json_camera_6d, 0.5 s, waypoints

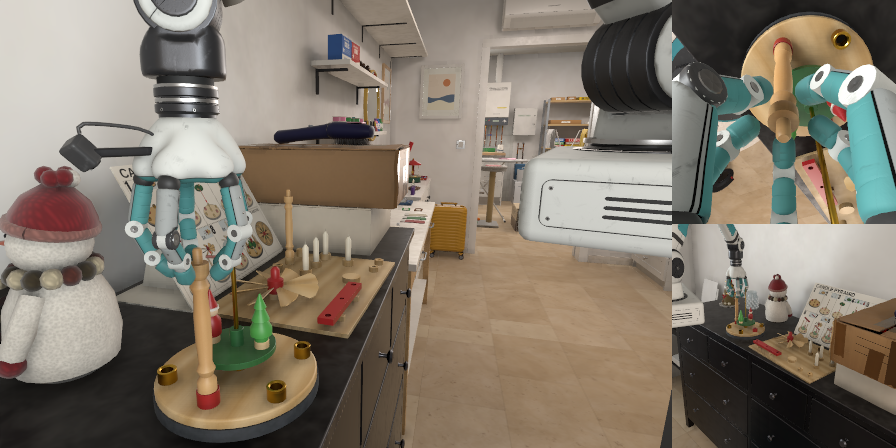R -146 41 441, -1 98 22, 13 -22 97, 37, tips 0 -26 146, 25 -8 146, 16 21 146, -16 21 147, -25 -8 146. Base. Camera 1291, 0 -98 -22
{"arm": {"position": [-0.146, 0.041, 0.441], "rotation": [-0.992, -0.038, 0.122, 0.127, -0.218, 0.968], "gripper": 0.037, "thumb": [0.000, -0.026, 0.146], "index": [0.025, -0.008, 0.146], "middle": [0.016, 0.021, 0.146], "ring": [-0.016, 0.021, 0.147], "little": [-0.025, -0.008, 0.146]}, "base": [0.000, 0.000, 0.000]}

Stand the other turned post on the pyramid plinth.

{"arm": {"position": [-0.153, -0.033, 0.445], "rotation": [-0.992, -0.031, 0.123, 0.127, -0.213, 0.969], "gripper": 0.036, "thumb": [0.000, -0.026, 0.146], "index": [0.025, -0.008, 0.146], "middle": [0.016, 0.021, 0.147], "ring": [-0.015, 0.021, 0.147], "little": [-0.025, -0.008, 0.147]}, "base": [0.000, 0.000, 0.000]}
